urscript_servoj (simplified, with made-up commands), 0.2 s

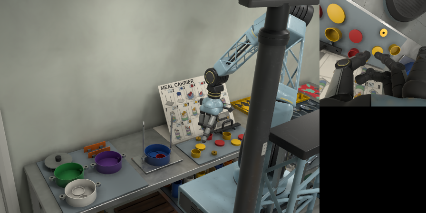R joints 58 43 38 113 -37 40 -110, 584 -266 102, -2 6 -100, -39 92 6, 10, tips 0 -19 176, 30 123 158, 0 15 178, -30 -26 119. Torso joints 554. Base. Camera -506 774 972, 74 -51 -45, -56 -83 2
servoj([1.0090, 0.7466, 0.6681, 1.9764, -0.6432, 0.6961, -1.9138])
rq_move(238)
set_thumb([0.000, -0.019, 0.176])
set_index([0.030, 0.123, 0.158])
set_middle([0.000, 0.015, 0.178])
set_ring([-0.030, -0.026, 0.119])
set_torso([0.554])
set_base([0.000, 0.000, 0.0000])

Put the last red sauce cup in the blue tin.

servoj([0.9972, 0.7867, 0.6660, 1.9026, -0.6463, 0.7330, -1.9461])
set_thumb([0.000, -0.018, 0.176])
set_index([0.030, 0.123, 0.159])
set_ring([-0.030, -0.025, 0.120])
set_base([0.000, 0.000, -0.0002])
